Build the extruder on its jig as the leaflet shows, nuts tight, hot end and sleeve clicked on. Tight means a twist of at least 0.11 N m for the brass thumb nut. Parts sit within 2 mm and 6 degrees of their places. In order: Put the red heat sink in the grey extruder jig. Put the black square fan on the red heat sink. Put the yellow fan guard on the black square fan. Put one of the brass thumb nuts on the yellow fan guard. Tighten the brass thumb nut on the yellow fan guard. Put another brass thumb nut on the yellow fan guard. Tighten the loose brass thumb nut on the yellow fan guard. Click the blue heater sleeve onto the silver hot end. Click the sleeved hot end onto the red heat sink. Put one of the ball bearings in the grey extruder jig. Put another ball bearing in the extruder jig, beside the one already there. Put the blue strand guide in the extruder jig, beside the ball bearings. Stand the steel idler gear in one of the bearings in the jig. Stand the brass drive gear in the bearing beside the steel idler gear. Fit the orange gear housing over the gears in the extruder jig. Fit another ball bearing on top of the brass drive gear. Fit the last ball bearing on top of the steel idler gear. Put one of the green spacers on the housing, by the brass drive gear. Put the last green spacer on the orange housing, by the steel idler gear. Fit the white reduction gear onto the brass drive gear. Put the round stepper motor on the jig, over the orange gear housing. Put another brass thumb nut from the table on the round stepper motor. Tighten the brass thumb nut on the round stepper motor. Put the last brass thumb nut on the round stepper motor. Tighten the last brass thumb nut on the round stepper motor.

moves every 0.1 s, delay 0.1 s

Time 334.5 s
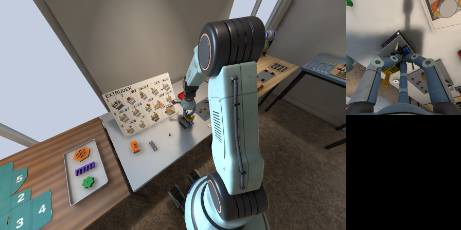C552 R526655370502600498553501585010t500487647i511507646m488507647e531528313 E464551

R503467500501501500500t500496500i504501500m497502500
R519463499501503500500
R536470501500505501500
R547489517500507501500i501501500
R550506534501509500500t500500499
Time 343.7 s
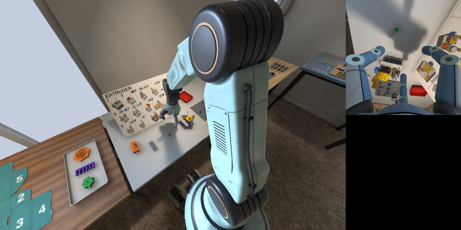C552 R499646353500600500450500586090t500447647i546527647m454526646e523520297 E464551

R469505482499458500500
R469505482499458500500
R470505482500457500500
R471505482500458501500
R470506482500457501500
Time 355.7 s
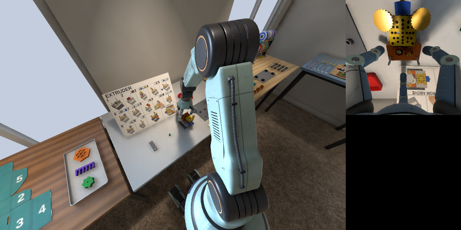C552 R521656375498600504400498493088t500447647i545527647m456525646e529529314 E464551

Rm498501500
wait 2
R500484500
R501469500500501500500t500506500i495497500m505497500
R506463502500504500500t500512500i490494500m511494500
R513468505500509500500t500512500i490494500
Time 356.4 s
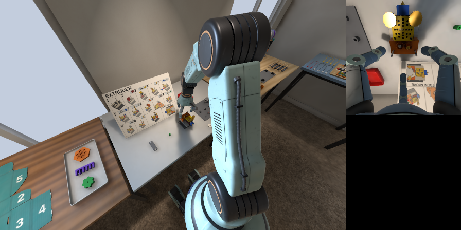C552 R522646375498600504400498495078t500453647i541524647m459524646e531524308 E464551

R520481510500516500500t500512500i490494500m510494500
R525493514499522500500t500512500i489494500m510494500
R528502514499525500500t500512500i489494500m510494500
R529505514499528500500t500512500i489493500m510494500
R528506514500530500500t500512500i489493500m510494500
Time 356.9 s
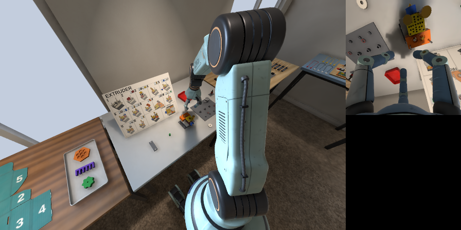C552 R535642381499600504406498535042t500472647i525515647m474515646e535525310 E464551

R528507515500532500500t500511500i490494500m510494500
R528507514500533500500t500505500i494497499m504498500
R528508514499535500500t500503500i496498499m504498500
R527508514499535500500t500503499i496498498m503498499
R527509514500535500500t500506498i492496497m507496497
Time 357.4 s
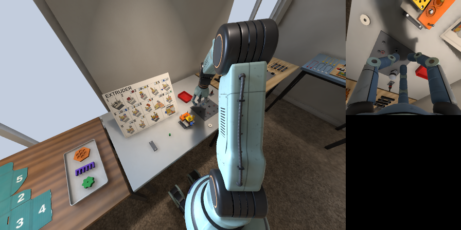C552 R550646389501600502445499584021t500483647i515509646m483510646e541531318 E464551

R528509514500535500500t500502499i499499499m502499499
R527509513500534500500t500503498i496498498m504498498
R527509513500534501500t500497501i503502502m499501502
R527508514500534501500
R528509514500533500500
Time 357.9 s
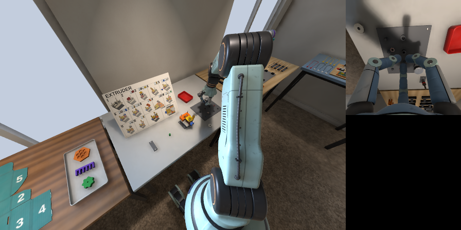C552 R565650396501600500508500600016t500484646i513508646m486508646e548538326 E464551

R528509513500531500500
R528509513500529501500
R527509514501527501500
R526512513501523500500
R524515512500520500500
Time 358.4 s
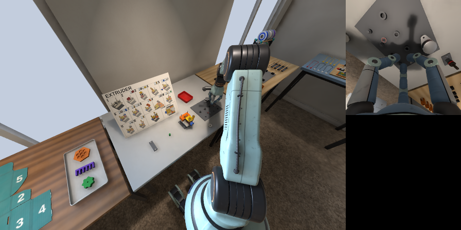C552 R579655403500600500554500584018t500483646i514509647m485509647e555545331 E464551

R517520509500513500500
R510522505501507500500
R504515502
hold
R500500500500500499500
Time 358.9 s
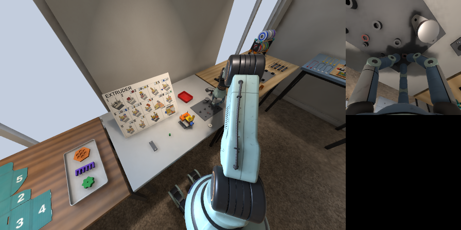C552 R585664406499600500568500574018t500483646i514509647m485509647e560554337 E464551

hold
R500500500500500500500
R500501501
R500507502
R501513503
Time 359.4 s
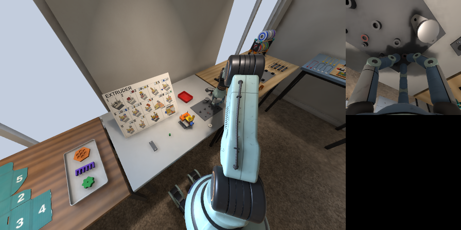C552 R585665407500600500568500574018t500483646i514509647m485509647e561555337 E464551

R501510503
R500504501
hold
Rt500504500i496497500m505497500
hold
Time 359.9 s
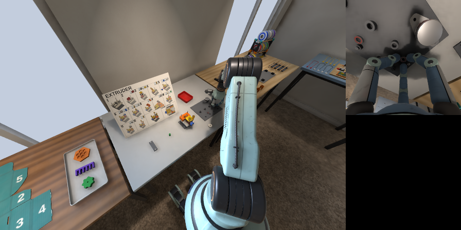C552 R586668407500600500568500574016t500484646i514508647m486508647e561557338 E464551

Rt500505500i496497500m505497500
Rt500504500i495497500m505497500
Rt500504500m505497500
R500500500t500501499i498499498m503498498
Rt500503498i494497496m506496495
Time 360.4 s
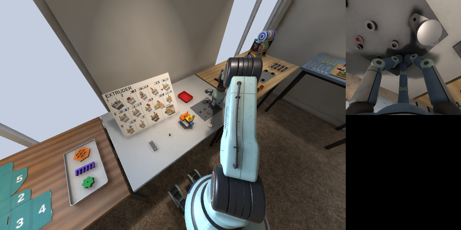C552 R586667407500600500568500574004t500490646i509505647m492505647e561557338 E464551

Rt500506498i492495496m508495495
Rt500505499i494497498
hold
Ri493496496
Rt500505497
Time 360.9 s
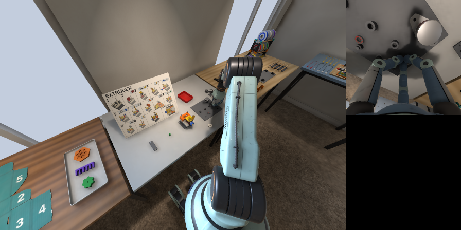C552 R586667407500600500568500574001t500491646i508504647m493504646e561557338 E464551

hold
R499499500t500507496i490495494m510495494
R495488497t500512494i484491490m516491490
R488476492500499500500t500512493i483491489m517491489
R471473481500496500500t500513493i482490488m518490488
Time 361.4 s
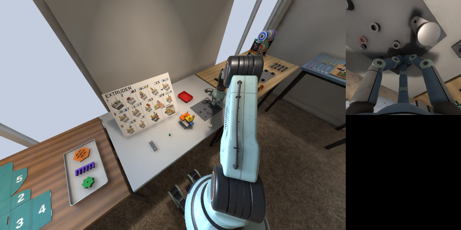C552 R583662405500600500567500574001t500491646i508504647m493504647e559552336 E464551

R456480472500493500500t500514492i481490487m518490487
R448482467500491500500i480489486m519489486
R446483466499491501500t500515491i479488485m520488485
R446483465499490501500t500516490i478488484m521488484
R445483465499489500500t500517490i478487483m522487483
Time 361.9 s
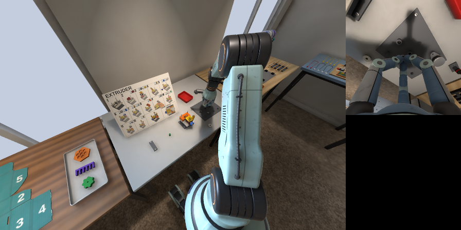C552 R556652389500600501555500584001t500491646i508504647m493504646e544534322 E464551

R445483465499489500500t500518489i477487482m523487482
R446484467499490501500i476486481m524486481
R451487469500492501500t500519488i475486480m525486480
R457492473500494501500t500520487i474485479m526485479
R467501480499496501500
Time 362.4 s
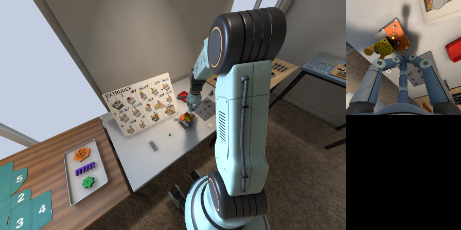C552 R529645371500600501540499592001t500491646i508504647m493504647e533523306 E464551

R478509487499497500500
R488508494
R496503498
hold
R501500500
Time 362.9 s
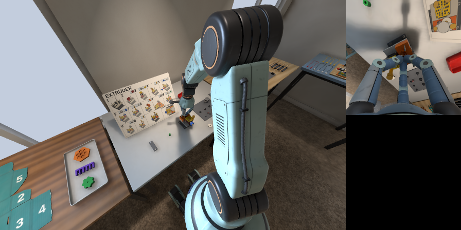C552 R523647368500600500537500593001t500491646i508504647m493504647e530523306 E464551

hold
R500502500
R501503500499499501500
R501503500
R500503500
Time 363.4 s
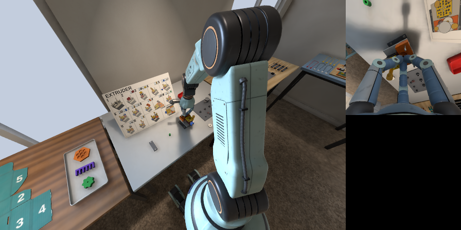C552 R523648368499600500536501593001t500491646i508504647m493504647e531524307 E464551

hold
R500502500
R500504500
R500506500
R500505500
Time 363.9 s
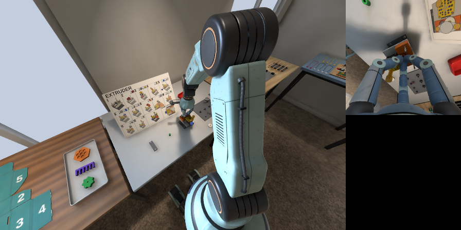C552 R523650368499600500537501593001t500491646i508504647m493504647e530524308 E464551

hold
hold
hold
Rt500518489i476487482m523487482
Rt500510494i486492490m513493490
Rt500500499i498499498m501500498
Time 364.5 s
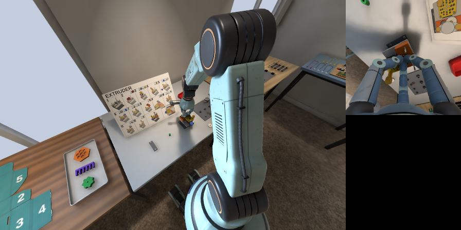C552 R523651368499600500536501593001t500491646i508504647m493504647e530525308 E464551

Rt500496501i503502500m496503500
Rt500496501m495503501
Ri503502501
Rm498501500
hold
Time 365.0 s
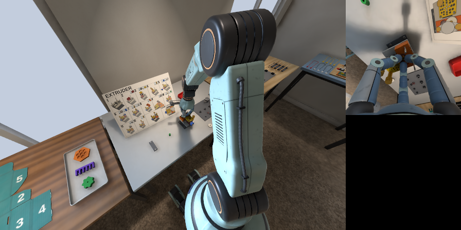C552 R523651368499600500536501593009t500487647i511506647m489507646e530525308 E464551

hold
R499502500
R498504499
R498505499
R499505500
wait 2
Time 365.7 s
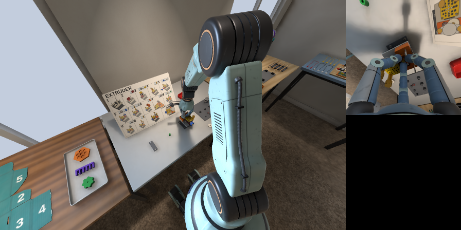C552 R522653367499600499536501593010t500487647i511506647m489506646e530525309 E464551

R501499500m500500501
R501496500
R500492500
R500488500t500495500i505503500m496502500
R500486500
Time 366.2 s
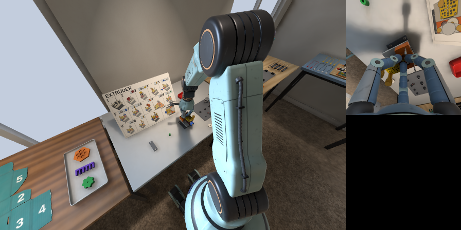C552 R523650367499600500536501593010t500487647i511506647m489507647e530524307 E464551

R500487500
R500493500
R500497500m499501500
hold
hold
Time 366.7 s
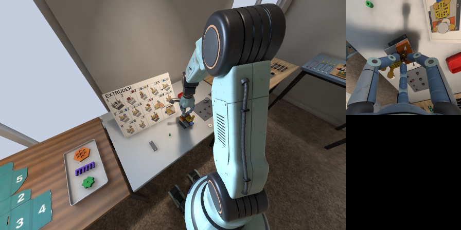C552 R523646367499600500536501593020t500482647i516509647m485509647e531523305 E464551

R508493503500499500500t500501500i499500500
R517488508500496500500m501500500
R531496515500492499500
R543510520500488499500
R550518523500485499500
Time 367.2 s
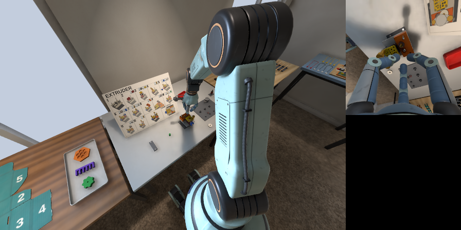C552 R533644372500600499528501596019t500483647i515509647m485509647e535524309 E464551

R550520522501484499500
R550521522501483499500
R548521522501484499500
R544520520501487499500
R537519517500490499500
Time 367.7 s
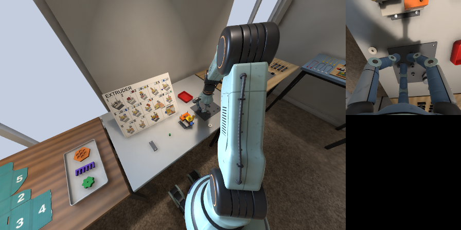C552 R559655384500600500499500600018t500483647i515509647m486509647e546534322 E464551

R525520511500494500500
R514520506501497500500
R505512503
R501504501
R500500500
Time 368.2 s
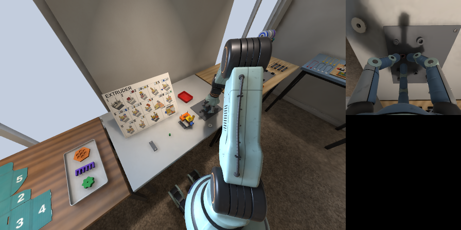C552 R569664388500600500491500600018t500483647i515509647m486509647e551540328 E464551

hold
R500501500500501500500
R501507499499505500500
R502513499499510500500
R502510499
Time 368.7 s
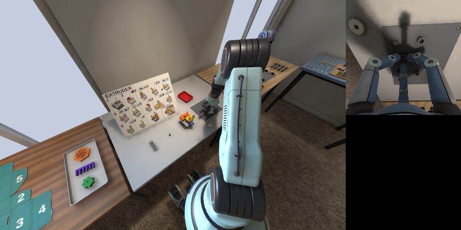C552 R570667388500600500498500600018t500483647i515509647m486509647e551542329 E464551

R501504499500503500500
R500500500
Rt500505500i495497500m504497500
hold
Rt500506500i495497500m505497500
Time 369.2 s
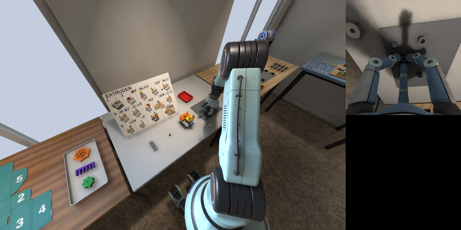C552 R570668388500600500501500600014t500486647i513508647m487508647e551543330 E464551

Rt500506500i495497500m505497500
Rt500506500i495497500m505497500
Rt500502499i497498498m503498498
Rt500506497i491495495m509495495
Rt500506497i491495495m509495495
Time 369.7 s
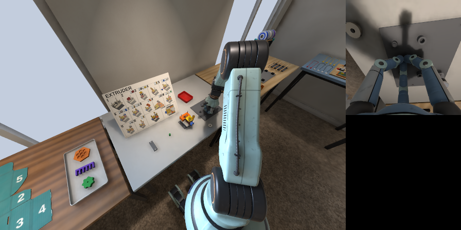C552 R570667388500600500501500600001t500492647i508504647m492504647e551542330 E464551

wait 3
R498488499t500508496i489494494m511494494
R494475497500501500500t500512493i484491490m516491490
R480470491500503500500t500513493i483490489m517490489
R464471485500506500500t500514492i482490488m518490488
R452474481500509500500t500515492i481489487m519489487
